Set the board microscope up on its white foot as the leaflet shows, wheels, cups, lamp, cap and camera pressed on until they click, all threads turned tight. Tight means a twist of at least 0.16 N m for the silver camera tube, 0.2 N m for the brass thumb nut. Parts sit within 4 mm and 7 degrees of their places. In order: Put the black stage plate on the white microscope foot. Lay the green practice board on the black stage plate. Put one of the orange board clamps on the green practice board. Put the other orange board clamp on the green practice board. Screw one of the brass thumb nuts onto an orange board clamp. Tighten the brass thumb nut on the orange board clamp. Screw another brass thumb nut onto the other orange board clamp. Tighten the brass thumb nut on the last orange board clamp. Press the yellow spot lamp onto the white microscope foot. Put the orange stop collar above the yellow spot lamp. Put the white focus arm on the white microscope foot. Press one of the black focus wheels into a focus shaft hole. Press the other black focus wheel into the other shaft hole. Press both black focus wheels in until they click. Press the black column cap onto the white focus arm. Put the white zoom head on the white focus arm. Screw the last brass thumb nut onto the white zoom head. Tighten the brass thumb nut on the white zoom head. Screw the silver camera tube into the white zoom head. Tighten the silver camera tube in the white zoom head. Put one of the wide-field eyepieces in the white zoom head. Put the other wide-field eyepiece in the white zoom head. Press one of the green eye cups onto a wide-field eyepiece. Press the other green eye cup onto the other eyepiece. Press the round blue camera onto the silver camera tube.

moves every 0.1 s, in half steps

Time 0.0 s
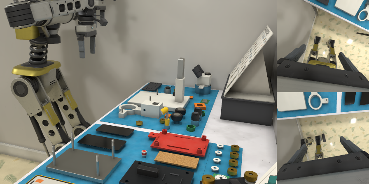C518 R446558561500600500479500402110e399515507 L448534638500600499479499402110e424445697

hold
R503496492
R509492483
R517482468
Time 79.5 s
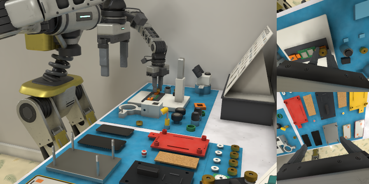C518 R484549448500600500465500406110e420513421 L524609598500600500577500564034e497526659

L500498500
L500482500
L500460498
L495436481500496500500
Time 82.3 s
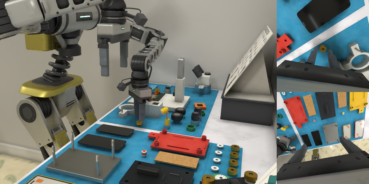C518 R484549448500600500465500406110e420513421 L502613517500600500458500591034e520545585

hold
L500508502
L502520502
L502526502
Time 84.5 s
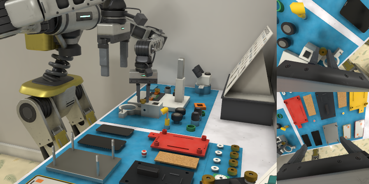C518 R484549448500600500465500406110e420513421 L506600534500600500400500493024e521546603

L511484546500404500500
L511484546500404500500
L509486548500404500500
L511488548500404500500
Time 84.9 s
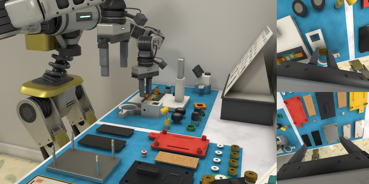C518 R484549448500600500465500406110e420513421 L508597544500600500429500430024e519547614

L511488546500404500500
L511488546502404500500
L511488548502404500500e485496548
L511488548500404500500
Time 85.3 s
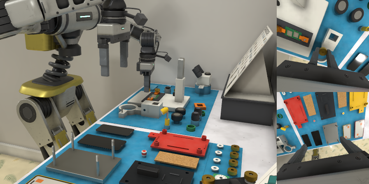C518 R484549448500600500465500406110e420513421 L510595554500600500491500400024e516548624

L511490548500402500500
L511494548500404500500
L510500552500404500500
L512510554500408500500
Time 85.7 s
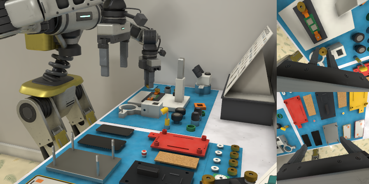C518 R484549448500600500465500406110e420513421 L512594565500600500558500419024e511547635

L511528550500426500500
L510544542502446500500
L506550525502470500500
L502544510
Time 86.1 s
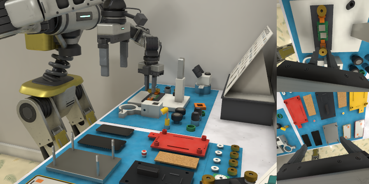C518 R484549448500600500465500406110e420513421 L514603572500600500582500442024e505548643

L502528502
L500510500
hold
hold
hold
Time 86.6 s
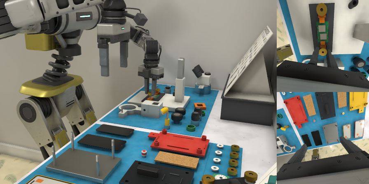C518 R484549448500600500465500406110e420513421 L514605572500600500581500442024e504549643

L500500500498500500500
L500502500
L500504500
L500506500e504496501
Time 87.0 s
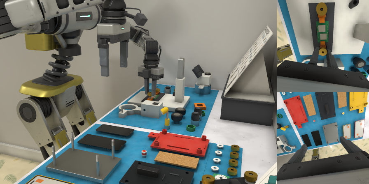C518 R484549448500600500465500406110e420513421 L514606572500600500581500442024e503549644

L500506500
L500508500
L500508500
L500508500
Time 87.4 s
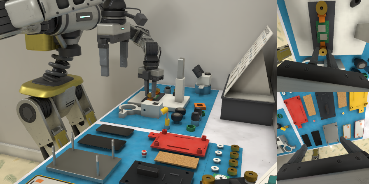C518 R484549448500600500465500406110e420513421 L514607572500600499581500442024e504549644

L500506500
L500504500
L500504502
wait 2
L500504502500548500500
